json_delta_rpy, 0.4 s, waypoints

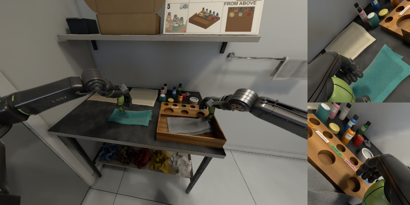R 575 -206 67, 16 4 -99, 96 24 17, 60, tips 15 10 125, 21 85 126, 4 85 126, -12 84 121, -27 83 111. L 504 215 109, 1 -4 -100, -98 21 -2, 36, tips 15 -21 124, 21 -73 126, 4 -72 126, -12 -73 122, -28 -75 109. Base. Head 8 35. Camera 109 13 444, 81 11 -58, 14 -99 0

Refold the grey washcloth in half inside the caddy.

{"right": {"position": {"x": -15.8, "y": -0.1, "z": 9.2}, "rotation": {"roll": 0.3, "pitch": 4.1, "yaw": -1.2}, "grip": 0.50, "thumb": {"thumb_x": -0.2, "thumb_y": 4.8, "thumb_z": 0.0}, "index": {"index_x": 0.0, "index_y": -7.4, "index_z": 0.0}, "middle": {"middle_x": 0.0, "middle_y": -8.2, "middle_z": 0.0}, "ring": {"ring_x": 0.0, "ring_y": -5.7, "ring_z": 0.0}, "little": {"little_x": -1.1, "little_y": 2.6, "little_z": -2.0}}, "left": {"position": {"x": -7.1, "y": -84.8, "z": 5.2}, "rotation": {"roll": -0.3, "pitch": 0.3, "yaw": -0.1}, "grip": 0.38, "thumb": {"thumb_x": -0.1, "thumb_y": -1.2, "thumb_z": 0.6}, "index": {"index_x": 0.0, "index_y": 0.4, "index_z": 0.0}, "middle": {"middle_x": 0.0, "middle_y": -0.1, "middle_z": 0.0}, "ring": {"ring_x": 0.0, "ring_y": -0.1, "ring_z": 0.0}, "little": {"little_x": 0.1, "little_y": 0.7, "little_z": 0.0}}, "base": {"forward": 0.1, "left": 0.2, "turn_left": 0.0}, "head": {"pan": -0.1, "tilt": 0.1}}
